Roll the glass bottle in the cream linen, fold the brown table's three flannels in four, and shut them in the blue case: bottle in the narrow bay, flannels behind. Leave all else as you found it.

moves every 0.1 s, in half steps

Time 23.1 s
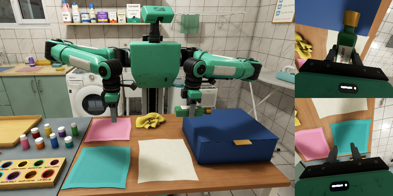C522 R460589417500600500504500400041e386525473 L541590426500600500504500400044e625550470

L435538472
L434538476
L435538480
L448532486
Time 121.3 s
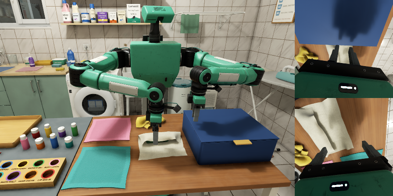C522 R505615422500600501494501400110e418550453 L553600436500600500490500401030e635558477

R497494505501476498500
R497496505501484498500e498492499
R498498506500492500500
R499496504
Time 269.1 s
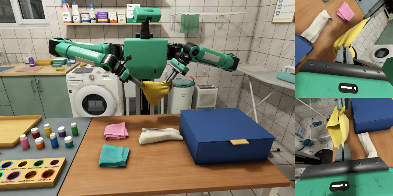C522 R487576493577563509511500401003e363527528 L526572496442581495448468579005e635556542

R488468507498504514500 L498520506486520521500
R490466508498504514500 L498520506486522521500
R492468506498504514500e512452509 L498518506485520519500
R494468507498504516500 L497516505483518518500
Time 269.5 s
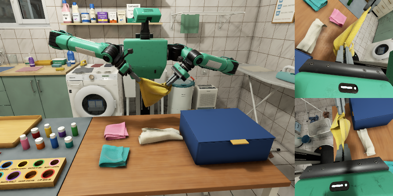C522 R485570494570572506508500400003e364517530 L525577497429570496466471589005e639563548

R494466507497502518500 L492516506480514520500
R494464509499502518500 L486514507480512521500
R494464509499502518500 L480516505480512521500
R494462507499502518500 L476516504480512520500
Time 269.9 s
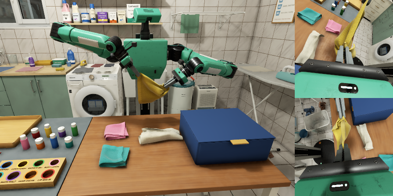C522 R485562496559581504507500400003e368506532 L521580498417556494480480596005e640571554

R496462507499502518500 L474514505480512520500
R495462509497502518500 L469514506478512519500
R495460509498502516500 L465514505478512519500
R496460507500502516500 L465514507481512518500
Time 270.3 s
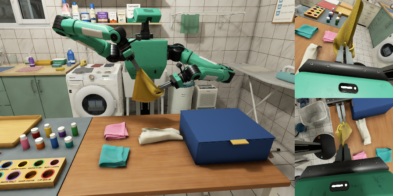C522 R484555497547588502505500400003e373497533 L514583499409541495492494599005e638580555

R495466505498502514500 L472512505486508515500
R497474505500500508500e514476508 L482510504489506510500
R497480503e507488506 L493508504
R497486503500500500500e500498500
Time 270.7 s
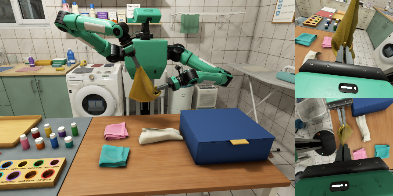C522 R484551498541591502505500400003e377491535 L510584499406533496496500600005e636586555

L499504502
hold
hold
L494508500501500498540
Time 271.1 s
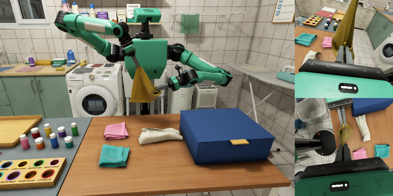C522 R484551498541591502504500400003e377491534 L510584499406533496496500600006e635586555

L489516501502500501540
L497522503500500506534
L509526505499500512500
L521528506498498514500
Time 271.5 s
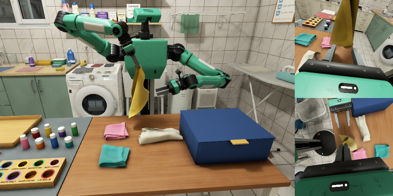C522 R484551498542591502505500400003e377491535 L510590499404527496496500600050e635590558

L528528505500498515500
R499500502 L528526505500500515500
L525522507498500514500
L525520507498500516500e501524535
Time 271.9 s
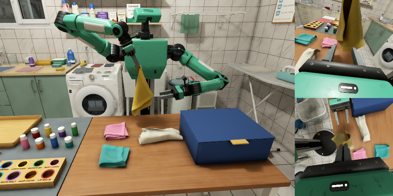C522 R484551498542591502505500400003e377491535 L517595500401516495495500600050e636597568

L525516507500500516500e497524532
L526514505500500515500
L524512504500500515500
L517508505499500512500
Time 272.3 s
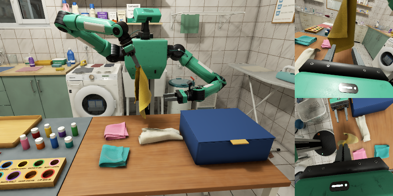C522 R484551498542591502505500400003e377492535 L522598500400504495495500600050e636602576

L513506506498500508500
hold
hold
hold
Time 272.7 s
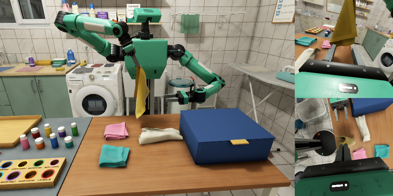C522 R484551498542591502505500400003e377492535 L524599501400502495495500600050e635604578

L499498502
hold
hold
hold
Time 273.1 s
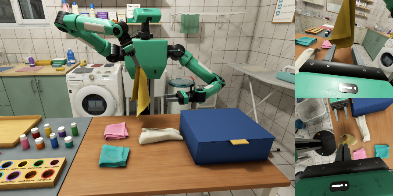C522 R484551498542591502505500400003e377492535 L524599501400502495495500600050e635604578

hold
hold
hold
L498498501
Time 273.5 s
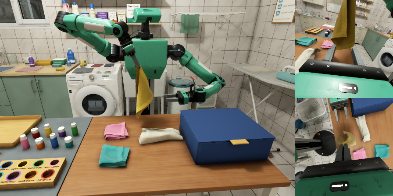C522 R484551498542591502505500400003e377492535 L524599501400502495495500600050e635604578

L496498501
hold
hold
hold
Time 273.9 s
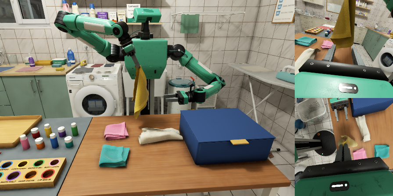C522 R484551498542591502505500400003e377492535 L523599501400502495495500600050e635604578

hold
hold
hold
hold
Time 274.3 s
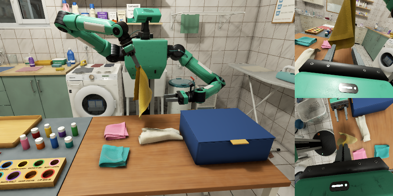C522 R484551498542591502505500400003e377492535 L523599501400502495495500600050e635604578

hold
hold
hold
hold
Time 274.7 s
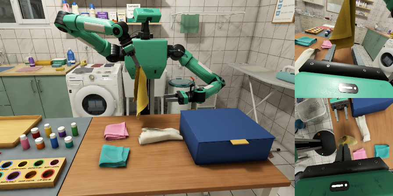C522 R484551498542591502505500400003e377492535 L523599501400502495495500600050e635604578

hold
hold
hold
hold
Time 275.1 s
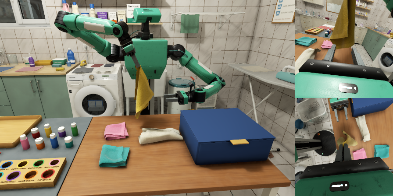C522 R484551498542591502505500400003e377492535 L523599501400502495495500600050e635604578

hold
hold
hold
hold
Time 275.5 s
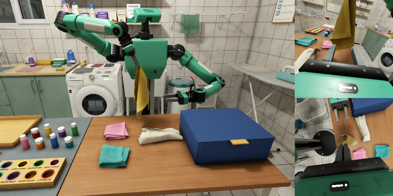C522 R484551498542591502505500400003e377492535 L523599501400502495495500600050e635604578

hold
hold
hold
hold
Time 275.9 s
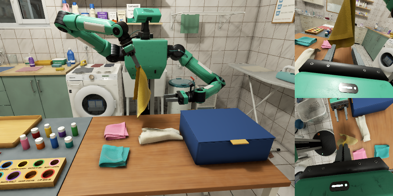C522 R484551498542591502505500400003e377492535 L523599501400502495495500600050e635604578

hold
hold
hold
hold
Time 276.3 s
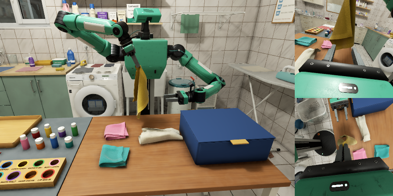C522 R484551498542591502505500400003e377492535 L523599501400502495495500600050e635604578

hold
hold
hold
hold
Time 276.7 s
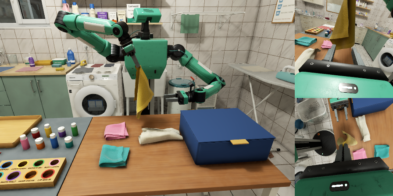C522 R484551498542591502505500400003e377492535 L523599501400502495495500600050e635604578

hold
hold
hold
hold
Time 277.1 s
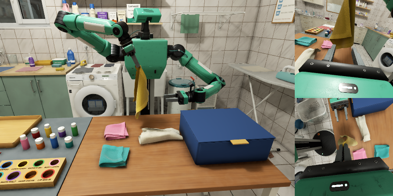C522 R484551498542591502505500400003e377492535 L523599501400502495495500600050e635604578

hold
hold
hold
hold
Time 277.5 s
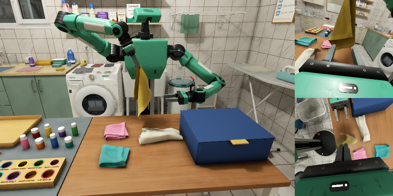C522 R484551498542591502505500400003e377492535 L523599501400502495495500600050e635604578

hold
hold
hold
hold
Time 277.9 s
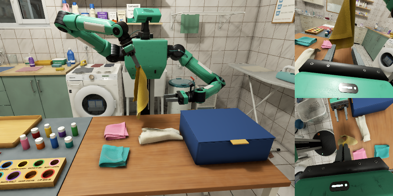C522 R484551498542591502505500400003e377492535 L523599501400502495495500600050e635604578

hold
hold
hold
hold
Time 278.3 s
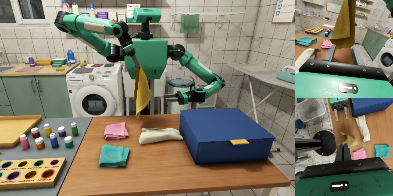C522 R484551498542591502505500400003e377492535 L523599501400502495495500600050e635604578

hold
hold
hold
hold
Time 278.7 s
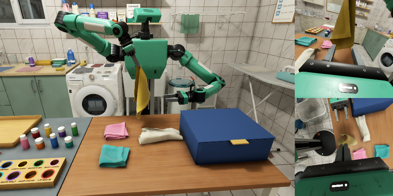C522 R484551498542591502505500400003e377492535 L523599501400502495495500600050e635604578

hold
hold
hold
hold
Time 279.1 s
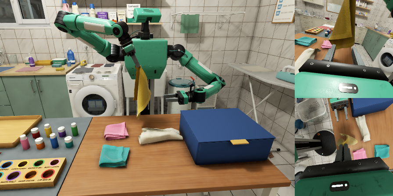C522 R484551498542591502505500400003e377492535 L523599501400502495495500600050e635604578

hold
hold
hold
hold
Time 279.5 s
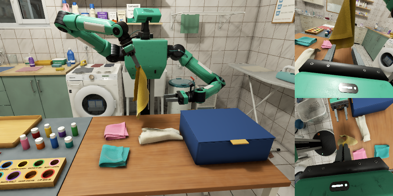C522 R484551498542591502505500400003e377492535 L523599501400502495495500600050e635604578

hold
hold
hold
hold
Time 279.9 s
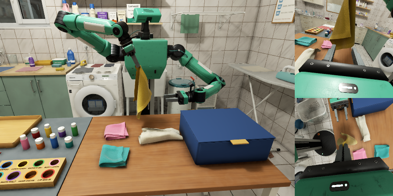C522 R484551498542591502505500400003e377492535 L523599501400502495495500600050e635604578

hold
hold
hold
hold
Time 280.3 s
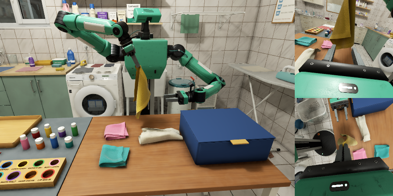C522 R484551498542591502505500400003e377492535 L523599501400502495495500600050e635604578

hold
R499498504498508499500 L496496501501498498500
R499498504498514499500 L492494500501496496500
R498496506500520500500 L488492499502494494500
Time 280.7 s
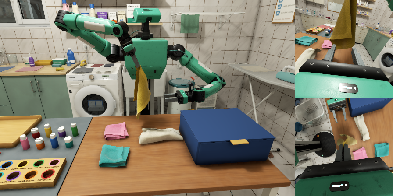C522 R484551498542591498497499400003e377490536 L522598500400504493493500600050e635603577

R500498506500526500500 L488490499502492492500
R500500506500526500500 L488490497503492490500
R498498506500526500500 L488490497503492490500
R498498506500528500500 L486490496502492492500
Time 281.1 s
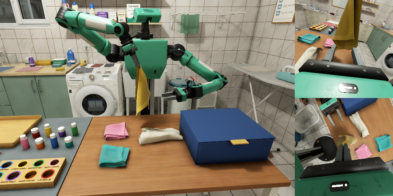C522 R484551499541591490477500403003e377486539 L520597499401510487487498599050e638599575

R498498506500528500500e513470522 L486488498500492492500
R498498506500526500500 L488490499500492492500
R498498506498526499500 L488488499502492492500
R498498506498528499500 L486488496503492490500
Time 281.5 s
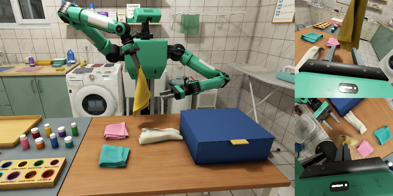C522 R484551500538591482458499409003e380480545 L517595499403517481481498598050e639594571

R498498506500526500500e513482512 L486490496503492490500
R498498506500526500500e510492503 L488490497502492492500
R498498506500526500500 L488488499500492492500
R496498507500528500500e513488506 L488488499500492492500
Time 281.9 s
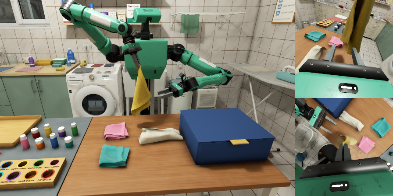C522 R484551501534591475440500420003e383476547 L514593497406524476474498597050e641587567

R498498508499528502500e509496498 L488490499502492492500
R498498506500526500500e508500494 L486490498503492490500
R497498505500526500500e508498494 L486488498503494490500e499468473
R496498507500526500500 L486488498502494492500
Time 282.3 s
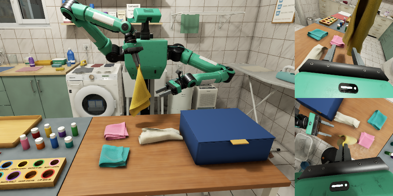C522 R484551501528591468425500434003e384475547 L511591497409530471469498595050e641580561

R498498508500526500500e515492500 L488490499502492492500
R498498508498528499500e512498493 L487490501502492492500
R497498505498526499500 L485490500502492492500
R497498505500520500500 L488492499502494492500e491492479
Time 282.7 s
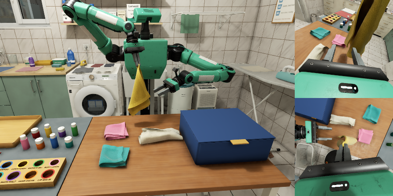C522 R484550502521590463414500449003e387472548 L509589496413536466463499593050e640579557

R498500506500514500500 L494492498499496496500e495492486
R499500504500508500500 L498496501501498498500e495502495
L497498503e497504497
hold
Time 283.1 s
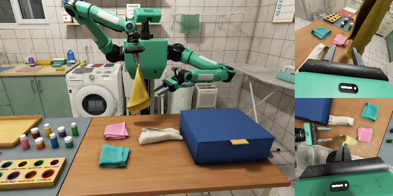C522 R484551503519591462411500454003e389471549 L508588496414537465461499592050e639578556

hold
hold
L499498502
hold
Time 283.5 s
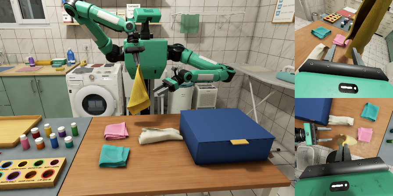C522 R484551503519591462411500454003e389471549 L508588496414537465462499592050e639578556

hold
hold
hold
hold
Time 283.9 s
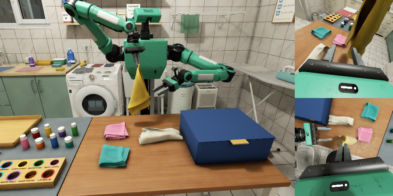C522 R484551503519591462411500454003e389471549 L508588496414537465461499592050e639578556

R497498503
hold
hold
hold
hold
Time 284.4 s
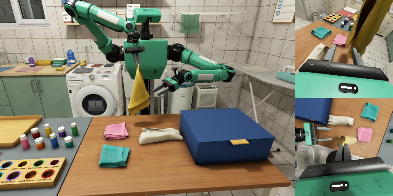C522 R483551503519591462411500454003e389471549 L508588496414537465462499592050e639578556

hold
hold
hold
hold
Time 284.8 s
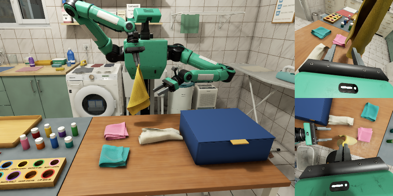C522 R483551503519591462411500454003e389471549 L508588496414537465462499592050e639578556

hold
hold
hold
hold
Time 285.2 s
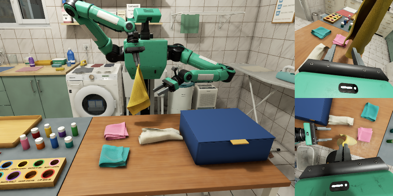C522 R483551503519591462411500454003e389471549 L508588496414537465462499592050e639578556

hold
hold
hold
hold
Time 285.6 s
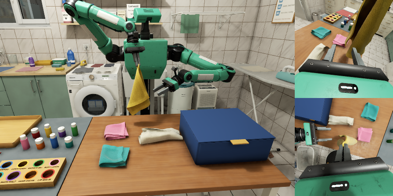C522 R483551503519591462411500454003e389471549 L508588496414537465462499592050e639578556

hold
hold
hold
hold
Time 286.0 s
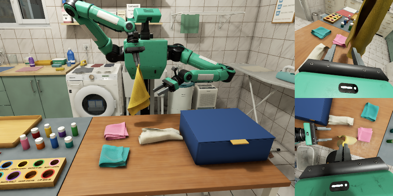C522 R483551503519591462411500454003e389471549 L508588496414537465462499592050e639578556

hold
hold
hold
L487506503498500499493
L477512502
